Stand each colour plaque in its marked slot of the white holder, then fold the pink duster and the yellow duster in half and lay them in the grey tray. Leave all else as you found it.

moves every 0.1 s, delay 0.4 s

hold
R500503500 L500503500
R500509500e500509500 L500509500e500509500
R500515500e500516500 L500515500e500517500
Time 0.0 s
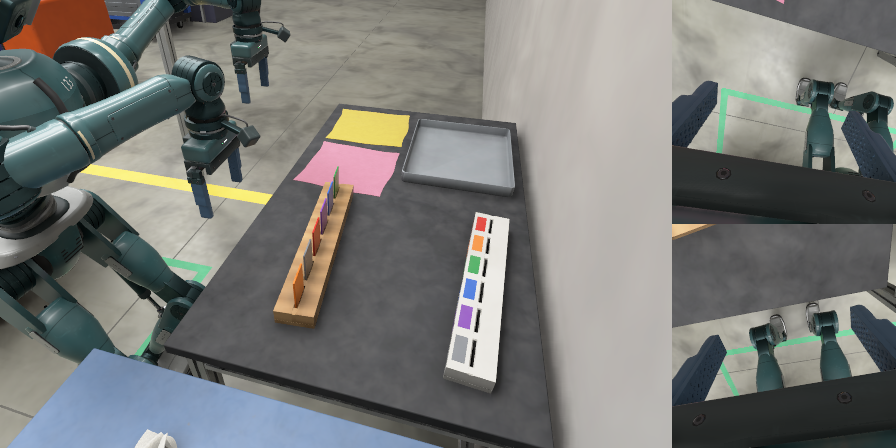C538 R449604408501600500474500403110e400559352 L451595509499600499474499403110e394543559

R500516500e500517500 L500516500e500518500
R500510500e500511500 L500511500e500511500
hold
L500500500
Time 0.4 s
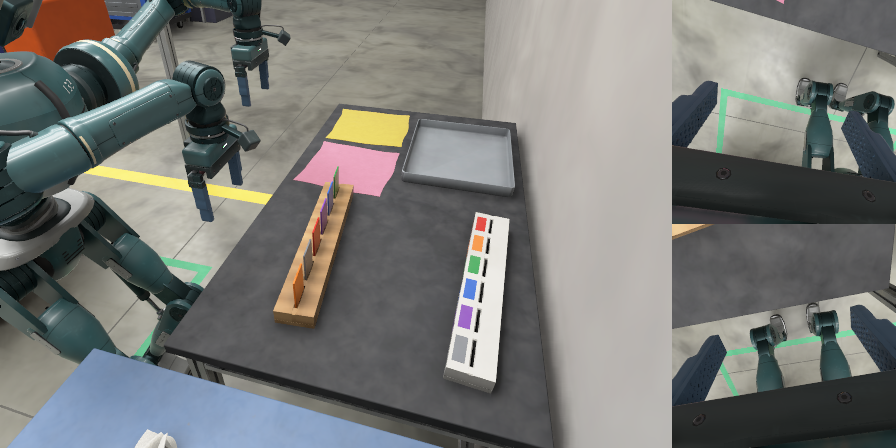C538 R449607408501600500474500403110e400561352 L451598509499600499474499403110e394545560

hold
hold
hold
hold
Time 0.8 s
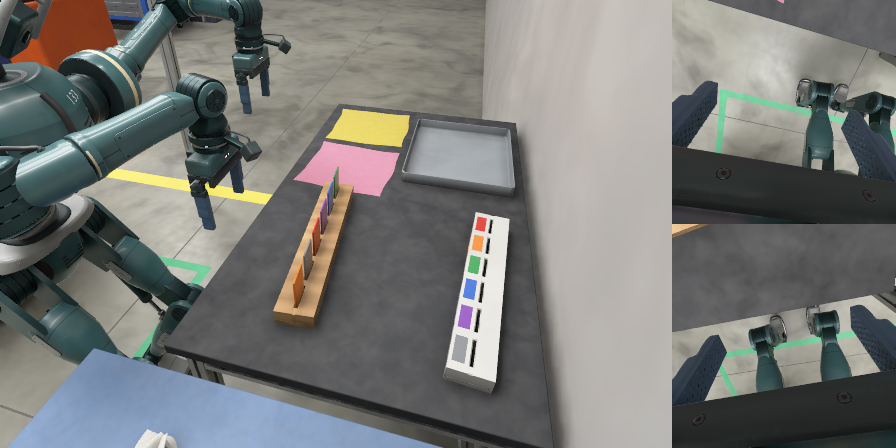C538 R449611408501600500474500403110e400566352 L451602509499600499474499403110e394550560

L499500502500499500500
L498501506500498500500
L497501509500497500500e493504505
L496501510499496500500e491504506
L494502512499495500500e489506508
L493504514499494500500e488508509
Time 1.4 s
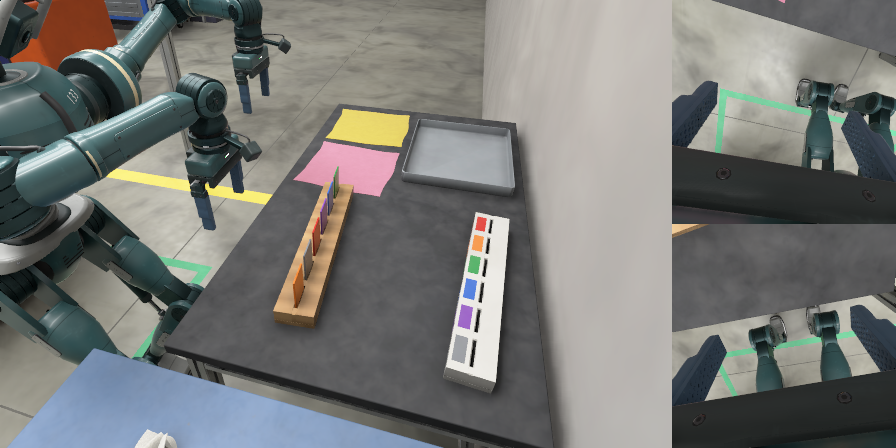C538 R449611408501600500474500403110e400566352 L450602510499600499475499403110e394550560

L492505514498493500500e488511510
L491506513498493501500e488513511
L490508512498493501500e489515510
L490510510497493501500e489517510
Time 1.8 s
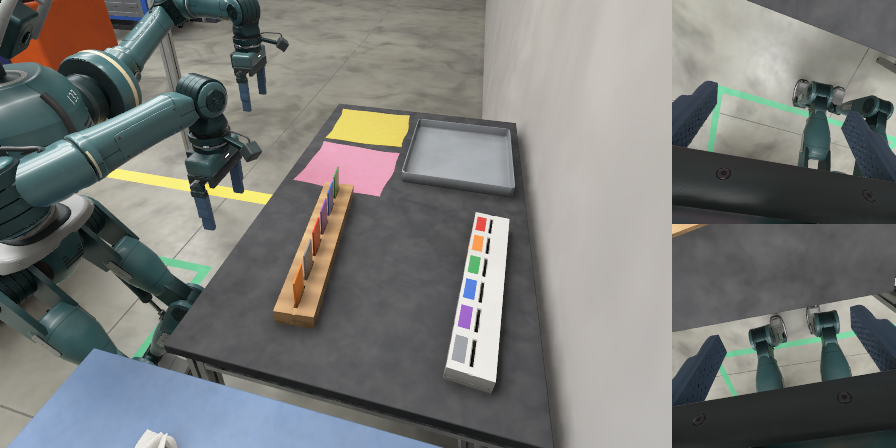C538 R449611408501600500474500403110e400566352 L448602515500600498482498402110e390552563

L489511508497494502500e490520510
L489513505496495502500e493521508
L490514500496496502500e495525508
L491514496496497503500e499524506
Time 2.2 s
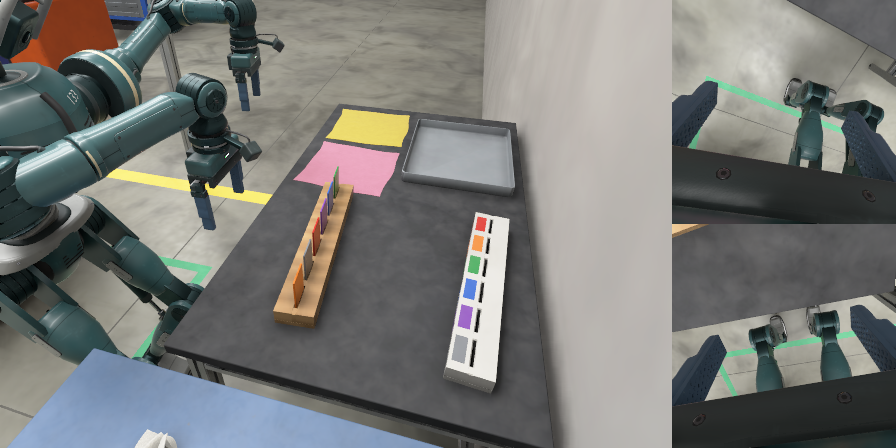C538 R449611408501600500474500403110e400566352 L444606521499600494493494400110e385558567

L492515493496498503500e502525504
L493514489497499502500e505526503
L493513485497501502500e509525501
L494511481498502502500e512523498
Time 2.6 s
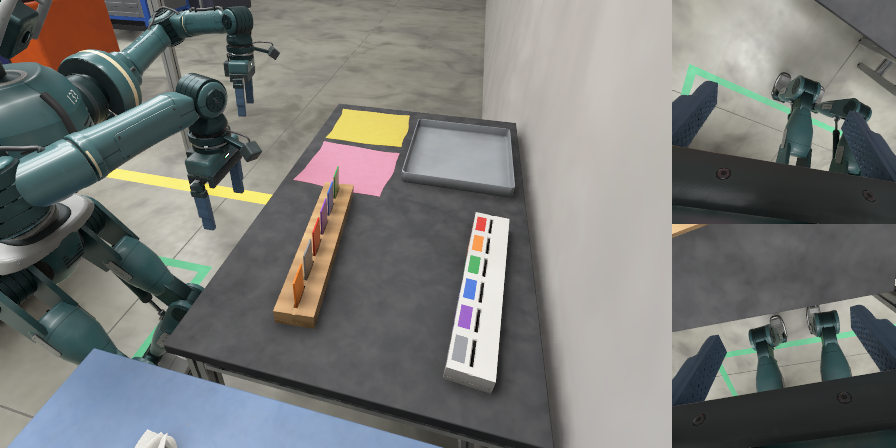C538 R449611408501600500474500403110e400566352 L440611522497599488500488401110e382568572

L495509479499503501500e514522496
Re499500500 L496508478499504501500e517519495
L497506478500505500500e520515494
L497503477501506499500e522512491
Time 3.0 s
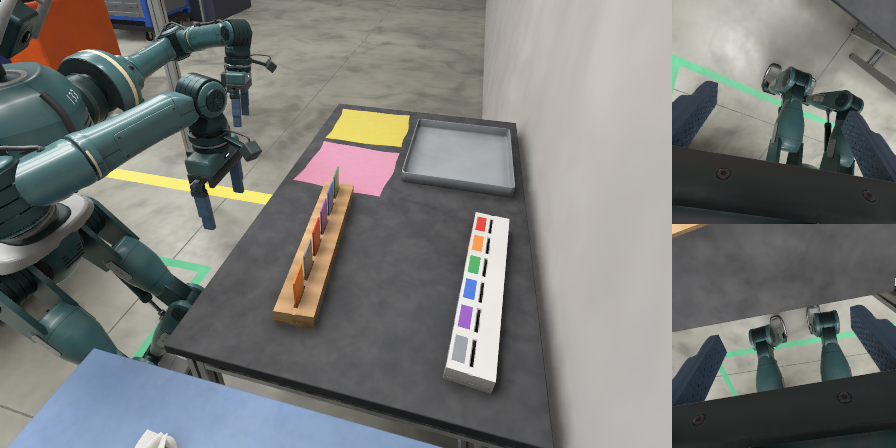C538 R449611408501600500474500403110e400566352 L437617516493598483501483401110e384579573

L496502478502507499500e521507491
L497501480503506499500e521503490
L498500482504506498500e521501489
L498499483504506497500e518498491
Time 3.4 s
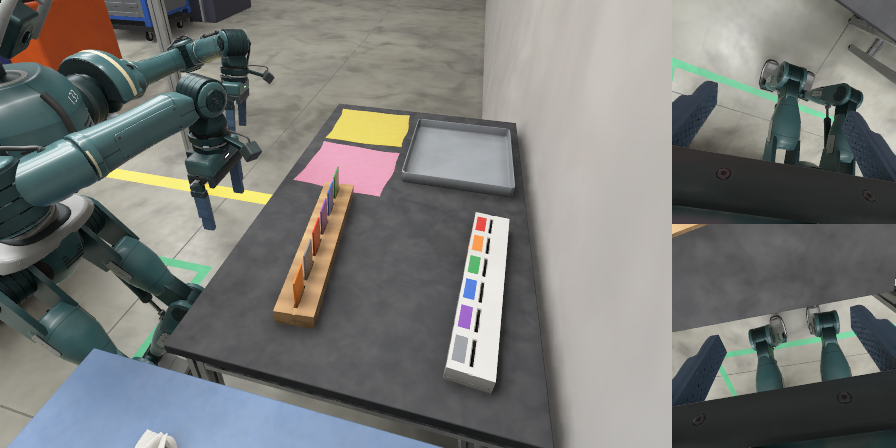C538 R449611408501600500474500403110e400566352 L435620507492598483495483402110e391587570

L498498486504505497500e516496491
L498497488504504497500e515497491
L498497490504504497500e513495492
L499498492504504497500e511495493
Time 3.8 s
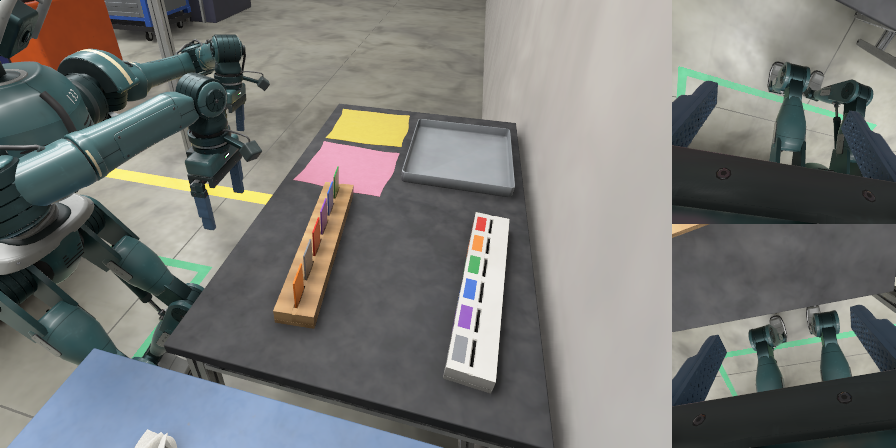C538 R449611408501600500474500403110e400566352 L434620498493599489485488402110e400590566

L499498494503503498500e509493494
L499498495502502498500
L500498497502501498500
L500499498501501499500
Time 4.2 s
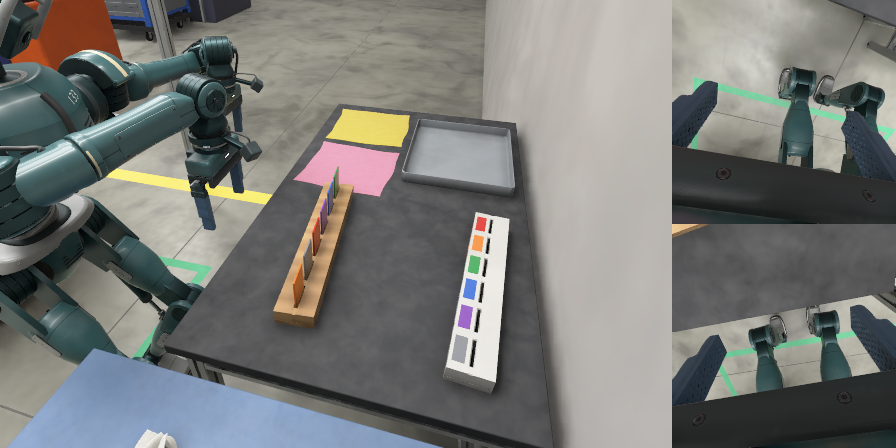C538 R449611408501600500474500403110e400566352 L433619493497600496478496403110e407588562

hold
hold
hold
B500501498
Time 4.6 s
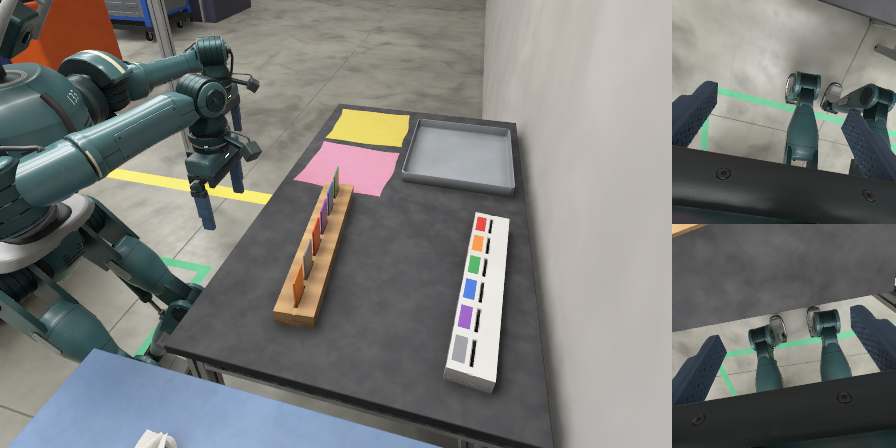C538 R449611408501600500474500403110e400566352 L432618491500600500475500403110e410586560

B500503495
B499506490
B499510484
B499513479
B499516475
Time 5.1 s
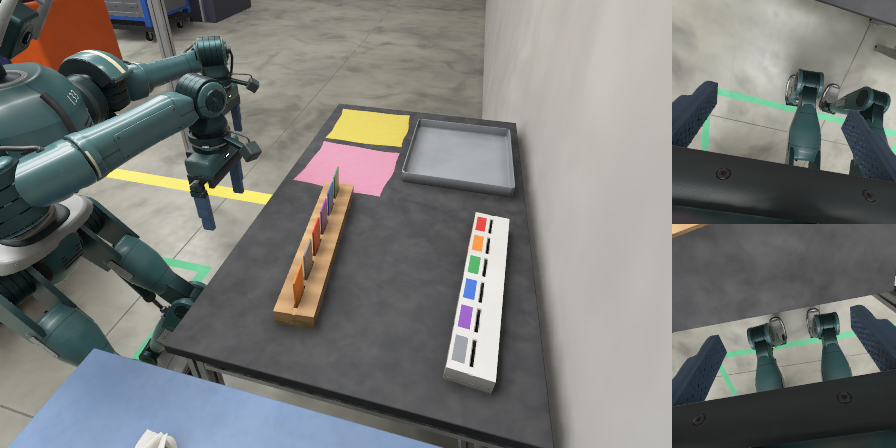C538 R449611408501600500474500403110e399566352 L433618491500600500474500403110e411586559

B499518470
B499521465
B499524461
B499526458
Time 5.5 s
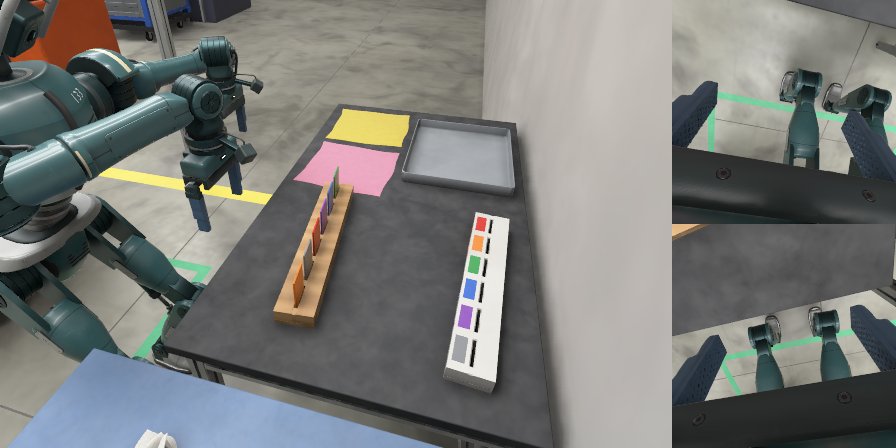C538 R448611407501600500469500405110e396566354 L436618490500600500469500405110e416586560

B499528454
B499530451
B499532448
B499534445
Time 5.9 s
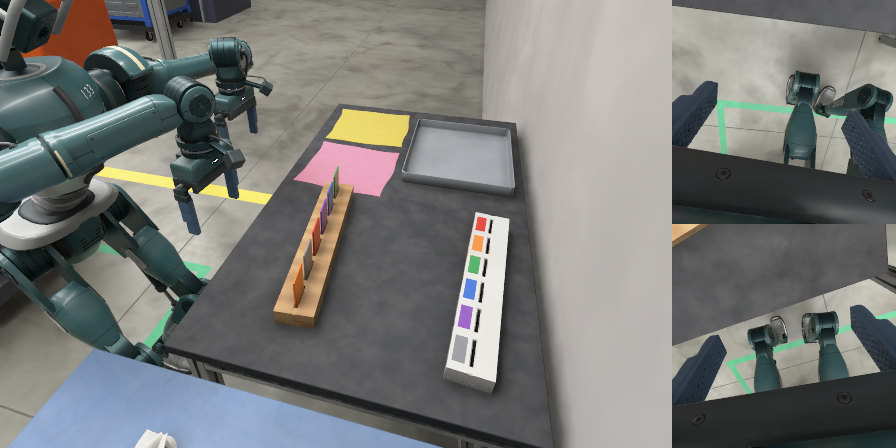C538 R445611404501600500458500409110e388566357 L442618488500600500459500409110e430586560

B498535442
B498536440
R500500500 B499537439
B499538437
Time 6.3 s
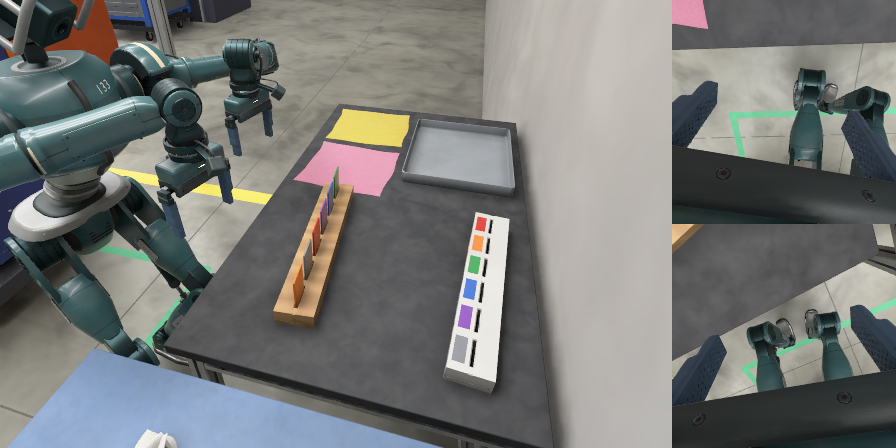C538 R440611401501600500445501417110e377566363 L451618485500600500445500416110e449586557

B499539436
B499540436
B499539436
B499539437
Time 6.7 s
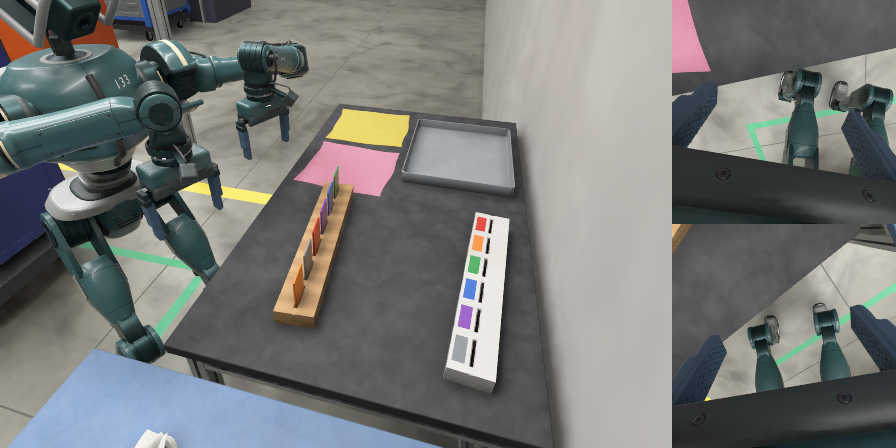C538 R434611398501600500431501428110e365566372 L460618478500600500431500428110e471586550

B499538437
B499538437
B499537440
B499536441
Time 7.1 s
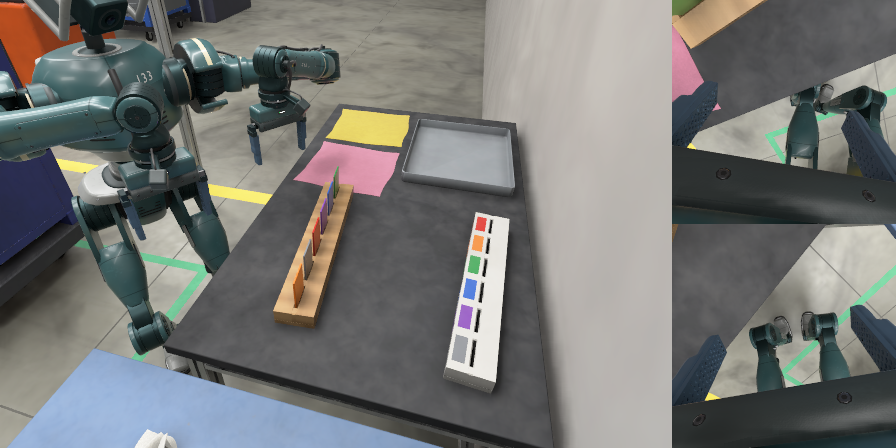C538 R428611396501600500418500443110e355566384 L469618470500600500418500443110e494586538

B499534444
B499533446
B499531449
B499529453
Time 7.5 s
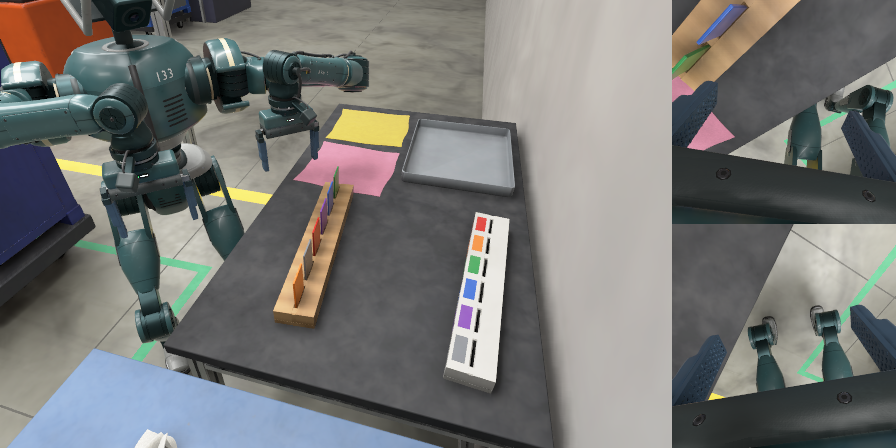C538 R421611396501600500408501460110e347566398 L475618460500600500409500459110e513586523

B498527456
B498525459
B499522464
B499519468
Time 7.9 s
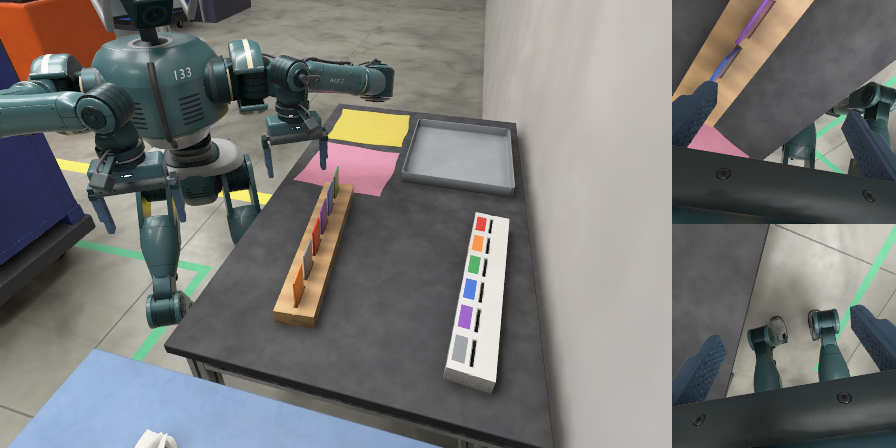C538 R415611396501600500403500475110e343566411 L479618451500600500403500475110e527586506

B499516473
B499514477
B499511482
B499508487
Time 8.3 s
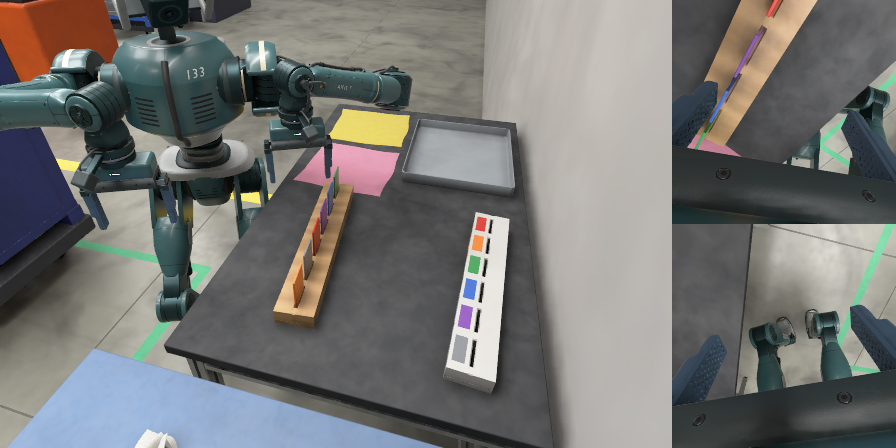C538 R411611397501600499401500487110e341566421 L481618444500600500401500487110e535586492

B500505492
hold
hold
hold
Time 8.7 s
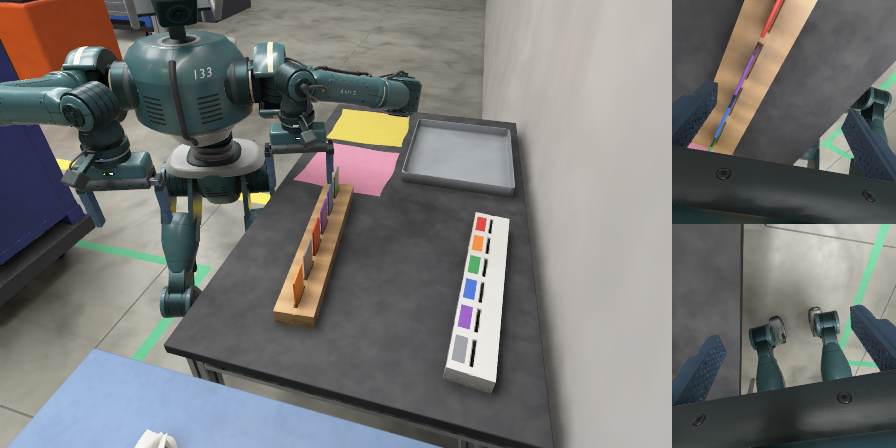C538 R409611398500600499400500493110e340566427 L482618441500600500400500493110e539586484

hold
hold
L504500501500502500486
L509501502500505500460
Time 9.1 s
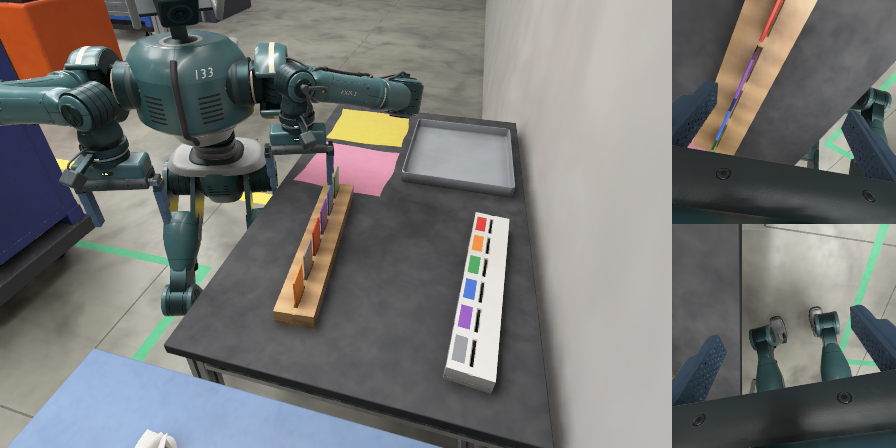C538 R409611398500600499400500494110e340566428 L482618440500600500400500494110e540586482

L515503503500509500460
L521506504500512499460
L523509504500514499460
L521512505501513500460
L514514503501508500460
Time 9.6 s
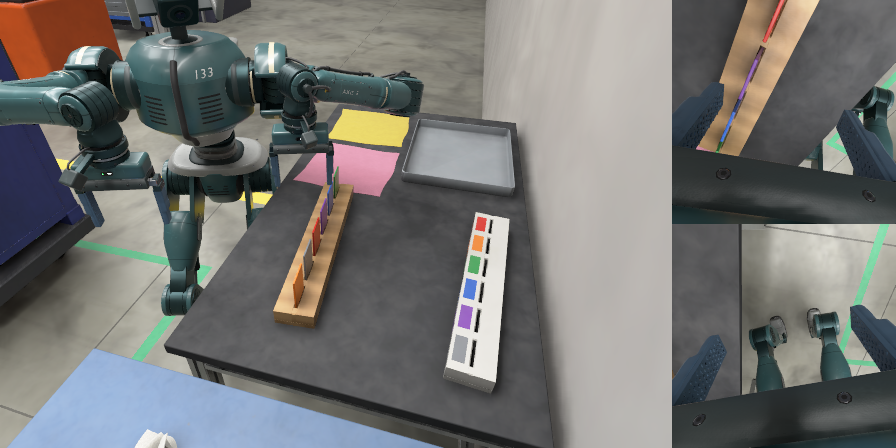C538 R409611398500600499400500494110e340566428 L484619440500600500400500498096e541586484

L506514501500503500468
L502509500
hold
hold
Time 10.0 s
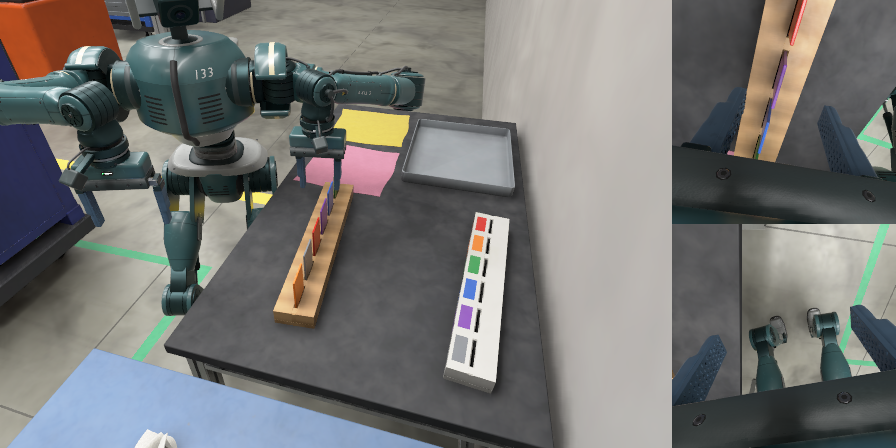C538 R409611398500600499400500494110e340566428 L493622442500600500401500517060e544586495

hold
L498507501500501500500
L497514501500501500496
L497518501
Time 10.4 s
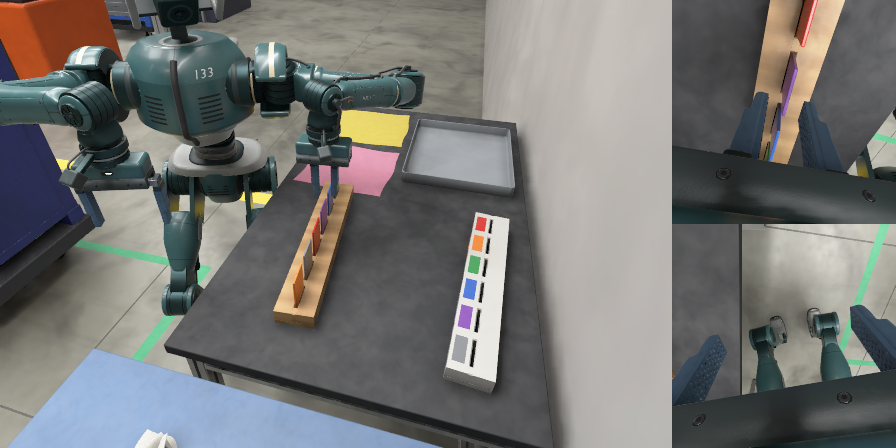C538 R409611398500600499400500494110e340566428 L495626442500600500402500520028e544587497

L497520501500500500494
L498523501
L499523501500500500497
L500520500
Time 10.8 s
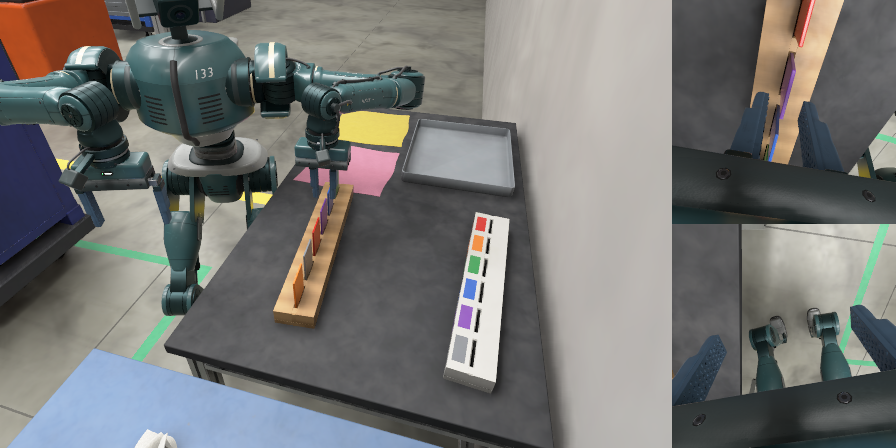C538 R409611398500600499400500494110e340566428 L494629443500600500402500521024e544587498

L500516500
L500508499
L500503500
hold
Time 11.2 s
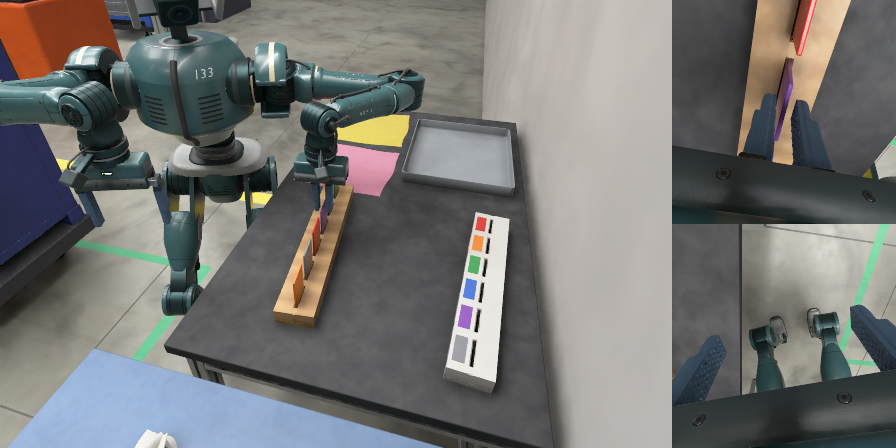C538 R409611398500600499400500494110e340566428 L493639443500600500402500521015e544589498

L500500500500500500485
hold
hold
hold
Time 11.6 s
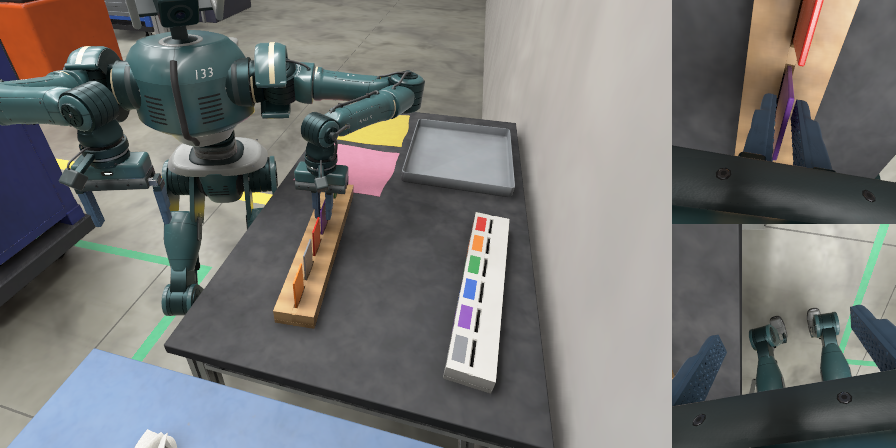C538 R409611398500600499400500494110e340566428 L493643443500600500402500521015e544589498

L500498500
L500491500
L500482500
L500473501
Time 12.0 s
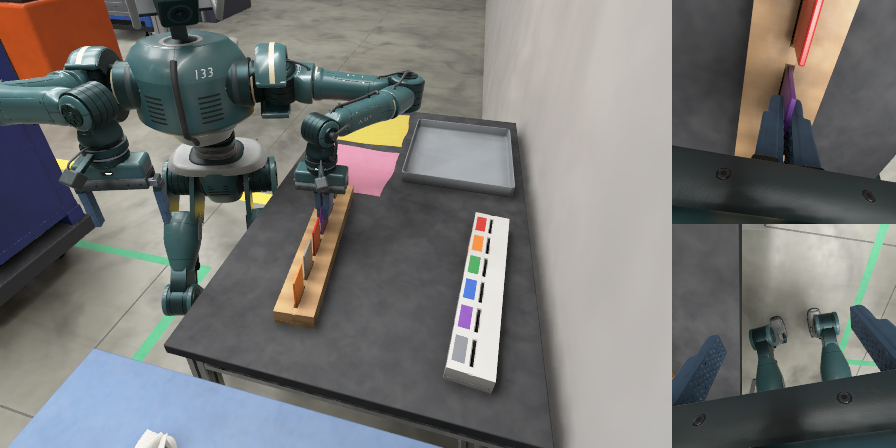C538 R409611398500600499400500494110e340566428 L493643443500600500402500521003e544589498

L500465501
L500458500
L500456500500500500500
L500464500
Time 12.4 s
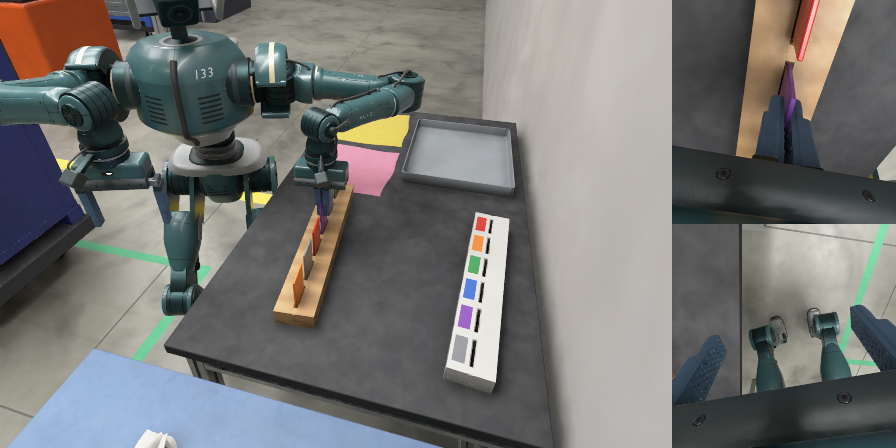C538 R409611398500600499400500494110e340566428 L493639443500600500402500521003e544589498

L500476500
L500489500
L500497500
hold
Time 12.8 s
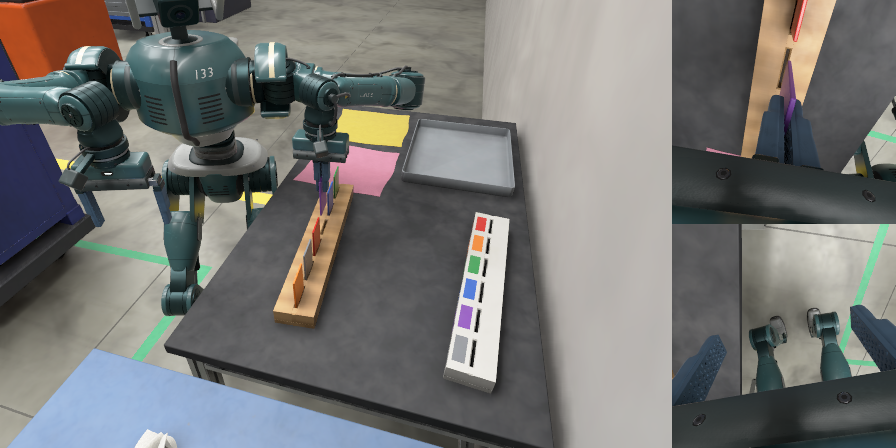C538 R409611398500600499400500494110e340566428 L493622443500600500402500521003e544587496

L500500500
B501500500
B508497500
B520493500
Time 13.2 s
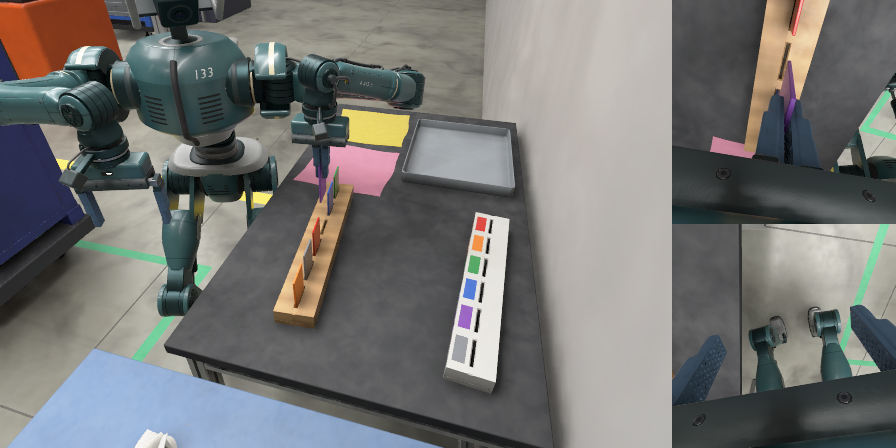C538 R409611398500600499400500494110e340566428 L493615443500600500402500521003e543586493

B534488500
B545484499
B552482499
B554481500
B552482500
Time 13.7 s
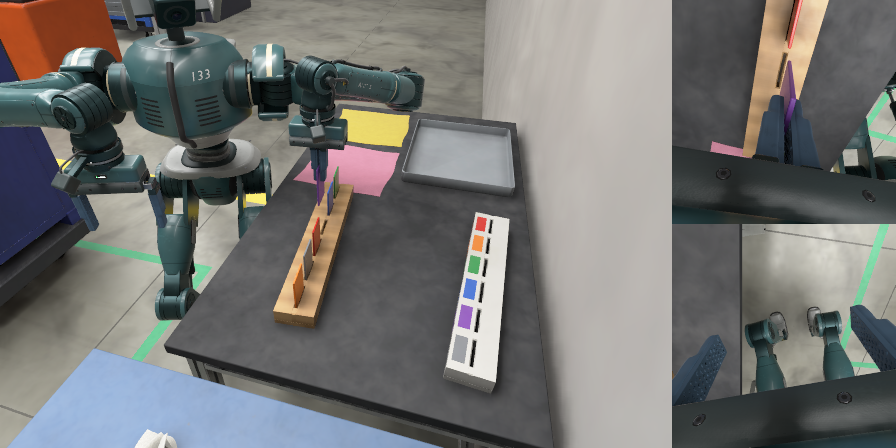C538 R407611393500600499400500494110e339566424 L492615438500600500402500521003e542586490

B547484499
B538487499
B526491500
B512496500
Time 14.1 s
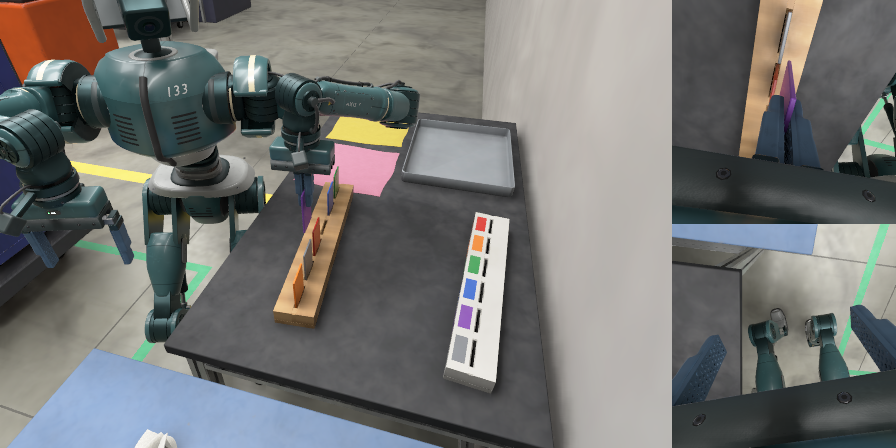C538 R400611369500600499400500494110e333566402 L485615414500600500402500521003e536586467

hold
hold
hold
hold
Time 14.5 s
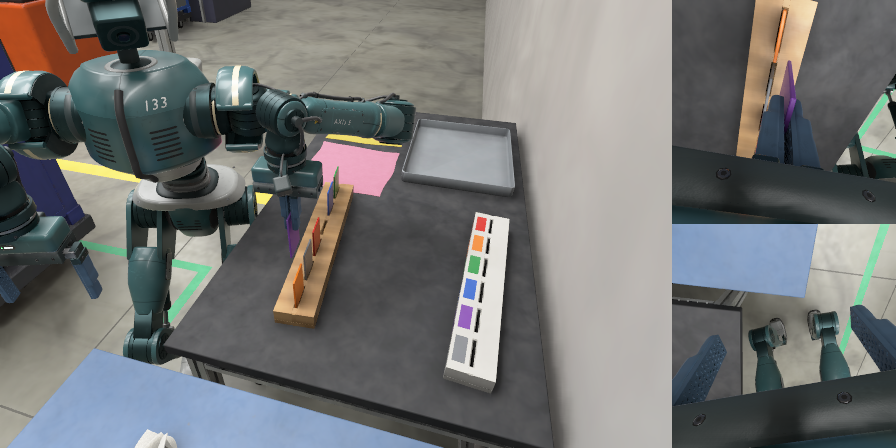C538 R396611354501600500400501495110e328566384 L480615398500600500402500521003e531586449

hold
hold
L510500497
L522500493500501500500
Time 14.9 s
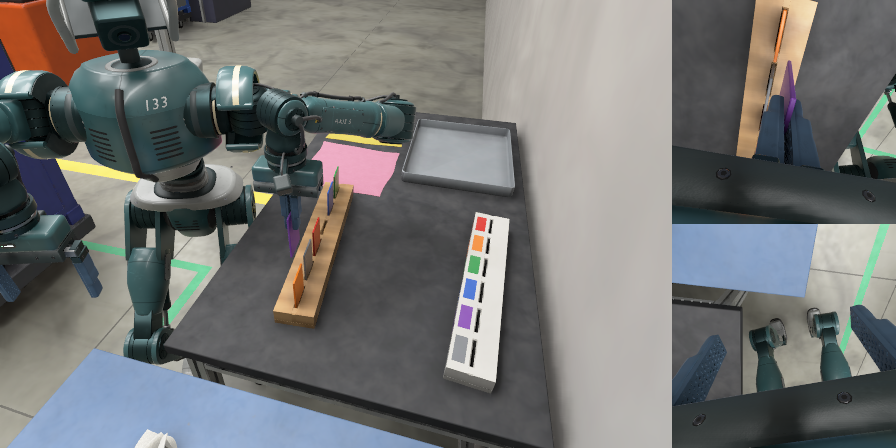C538 R396611354500600499400500495110e328566384 L481615399500600500402500521003e531586449

L536500490500502500500
L545500487500503500500
L549500485500503500500
L551499484500503499500
L551499485500502499500
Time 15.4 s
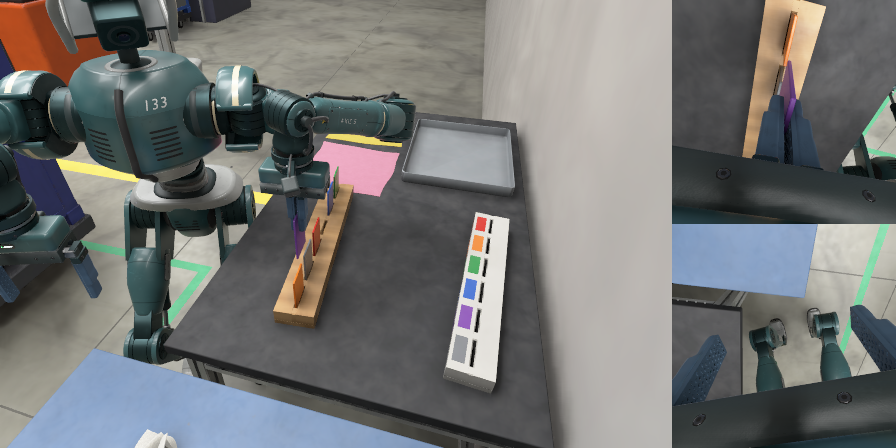C538 R396611354500600499400500495110e328566384 L485615397500600500402500521003e531586451

L551500485500502500500
L550500485500503500500
L550500484499503499500
L550500484499503499500
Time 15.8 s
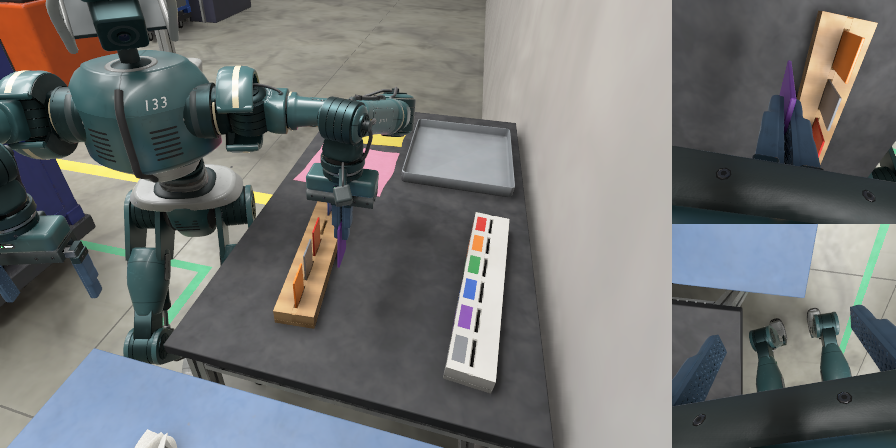C538 R396611354500600499400500495110e328566384 L506615391499600500403499526003e532585457

L550500484500503499500
L551499484500503499500
Re500500500 L551500483499503499500e494496473
L548502484499503499500
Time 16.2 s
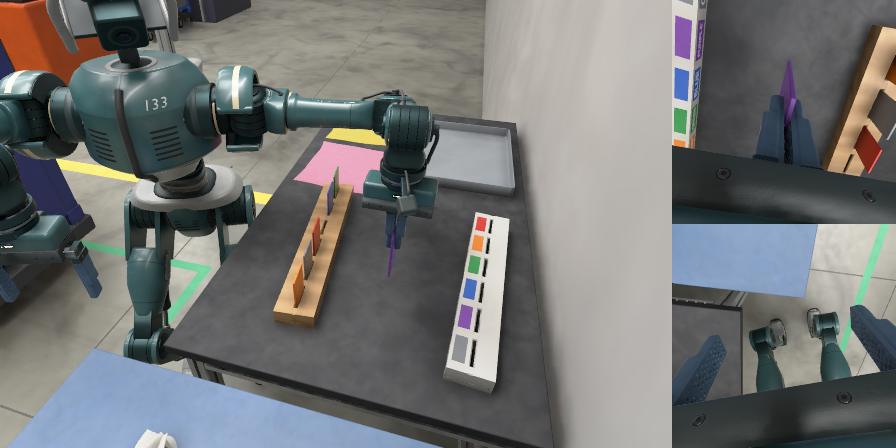C538 R396611354500600499400500495110e328566384 L529615384499600500404499529003e532586455

L545504485
L534519488500502499500
L522535491
L512537495
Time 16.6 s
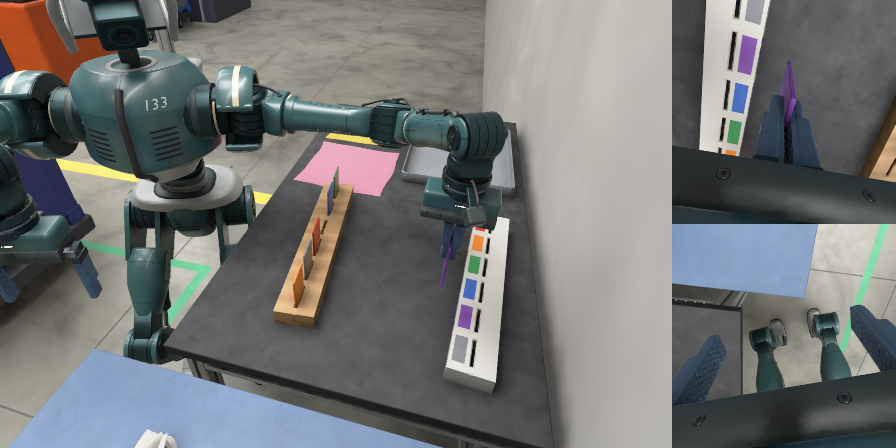C538 R396611354500600499400500495110e328566384 L551616377499600500406499533003e530586445

L504528498
L500515499
hold
hold
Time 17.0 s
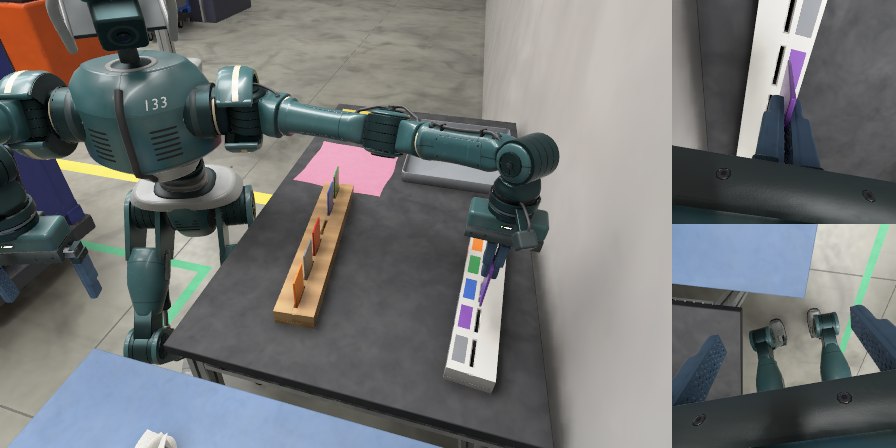C538 R396611354500600499400500495110e328566384 L566624373499600500407499536003e526586434

hold
L499504500
L499509501500501499500
L500510501
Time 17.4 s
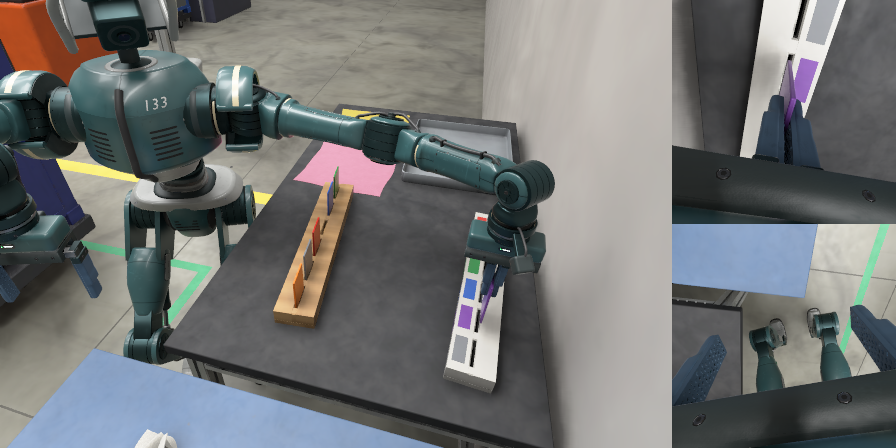C538 R396611354500600499400500495110e328566384 L567632372500600500407500536003e526589434

L500510501
L499509500
L500509500
L500511500
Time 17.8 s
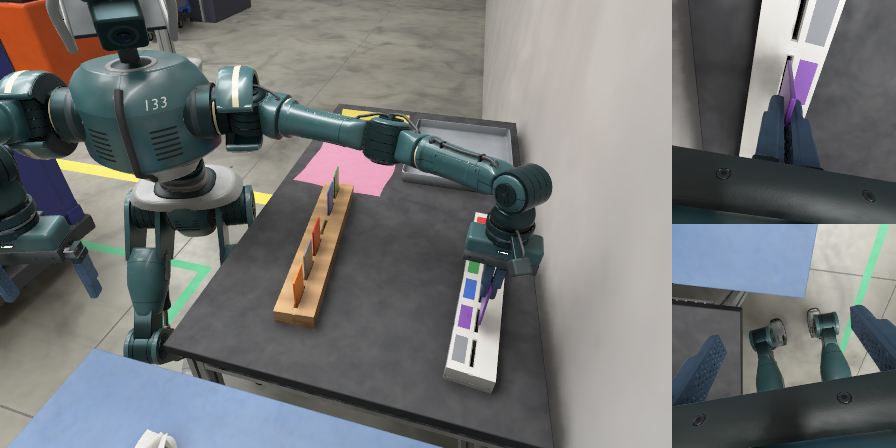C538 R396611354500600499400500495110e328566384 L567634372500600500407500537003e527589435

L500513500
L500512500
L500509500
L500506499
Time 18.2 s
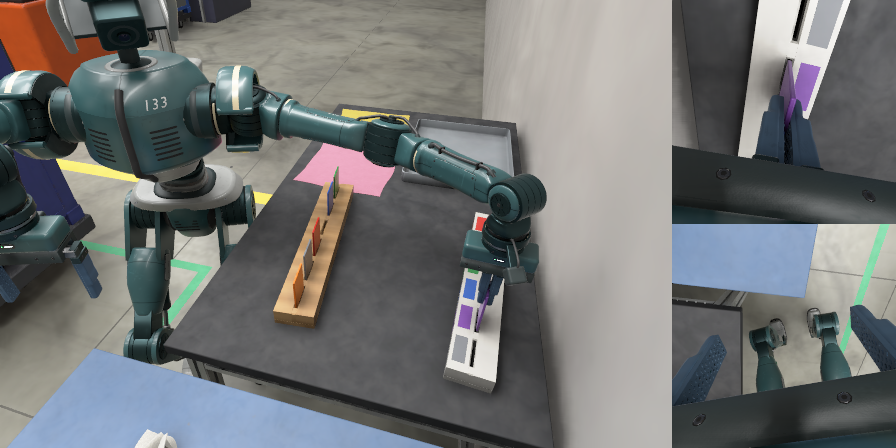C538 R396611354500600499400500495110e328566384 L567638373501600500407501537003e527591436

L500503499500500500515
L500501500
hold
hold
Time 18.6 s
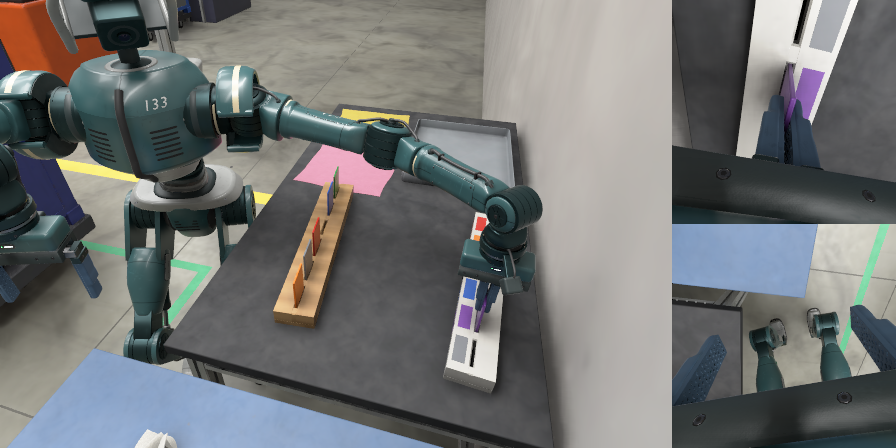C538 R396611354500600499400500495110e328566384 L567643373501600500407501537003e527593436

hold
hold
L500489500500500500503
L499477500500500500510
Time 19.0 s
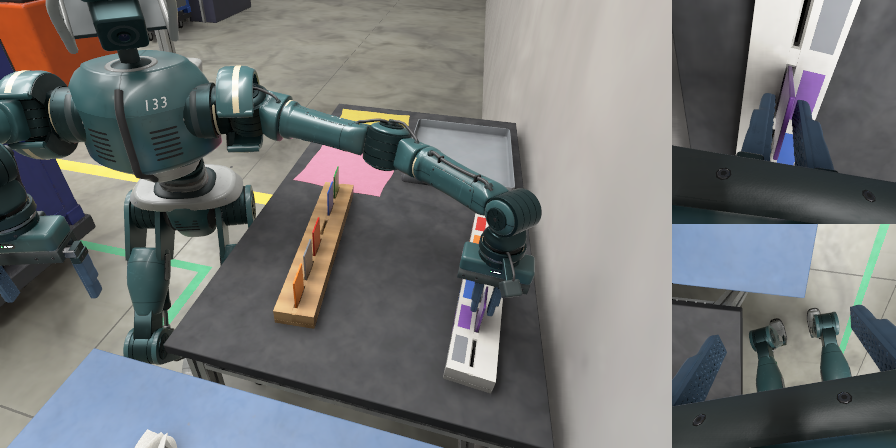C538 R396611354500600499400500495110e328566384 L567644373501600500407501537018e527593436

L496464501
L491459502
L475471505500498500500
L458488507501497500500e509498528
L450499510501497500500
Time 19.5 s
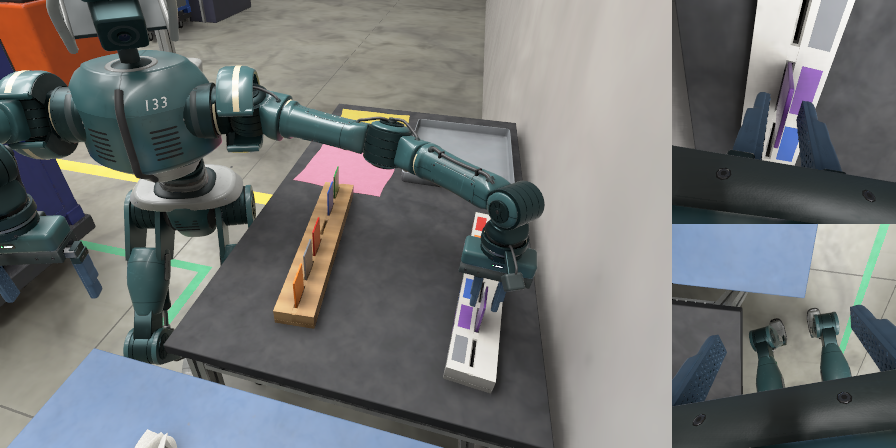C538 R396611354500600499400500495110e328566384 L567639372500600500407500537028e527591436

L448502510500496501500
L447502510500496501500
L448502509501497501500
L448503509501497501500
